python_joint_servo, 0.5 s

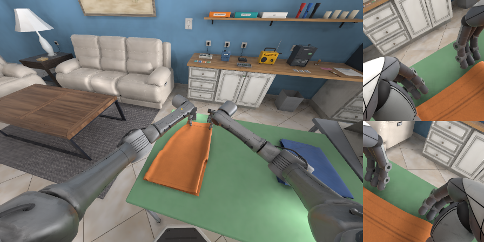R joints 40 35 -40 87 33 -69 59, 745 -210 32, -6 25 -97, 98 -17 -10, 56, tips 13 15 134, 25 87 136, 6 87 135, -11 87 131. L joints 60 3 -43 52 40 -60 30, 774 -94 34, -17 -17 -97, -93 37 10, 55, tips 13 -15 134, 25 -87 135, 6 -87 135, -11 -88 131. Torso joints 713. Base. Camera 140 -3 637, 73 -1 -69, -2 -100 0
right.servo_j([0.698, 0.608, -0.691, 1.527, 0.584, -1.200, 1.026])
right.gripper.move(0.056)
right.move_thumb(0.013, 0.015, 0.134)
right.move_index(0.025, 0.087, 0.136)
right.move_middle(0.006, 0.087, 0.135)
right.move_ring(-0.011, 0.087, 0.131)
left.servo_j([1.047, 0.051, -0.745, 0.905, 0.692, -1.040, 0.525])
left.gripper.move(0.055)
left.move_thumb(0.013, -0.015, 0.134)
left.move_index(0.025, -0.087, 0.135)
left.move_middle(0.006, -0.087, 0.135)
left.move_ring(-0.011, -0.088, 0.131)
torso.move(0.713)
base.move(0.000, 0.000, 0.000)

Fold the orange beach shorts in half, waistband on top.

right.servo_j([0.691, 0.604, -0.694, 1.517, 0.576, -1.186, 1.024])
right.gripper.move(0.055)
right.move_index(0.025, 0.087, 0.135)
left.servo_j([1.041, 0.045, -0.749, 0.890, 0.688, -1.023, 0.522])
left.move_index(0.025, -0.086, 0.135)
left.move_middle(0.006, -0.086, 0.135)
left.move_ring(-0.011, -0.087, 0.131)
